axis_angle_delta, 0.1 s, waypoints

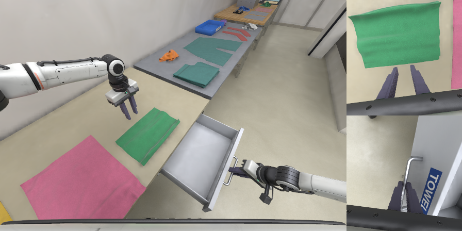R 348 -308 686, 34 28 -90, 49 76 42, 12. L 561 208 889, 0 -1 -100, -82 57 0, 36. Base. Head 0 50. Camera 147 1 1373, 64 0 -77, 0 -100 0

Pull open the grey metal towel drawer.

right position: -0.7 -1.5 0.0; rotation: -0.85 0.32 0.42 2.1; gripper: 0.0
left position: 0.0 0.0 0.0; rotation: 0.23 -0.17 0.96 0.4
base: 0.0 0.0 0.0
head: -0.3 -0.1
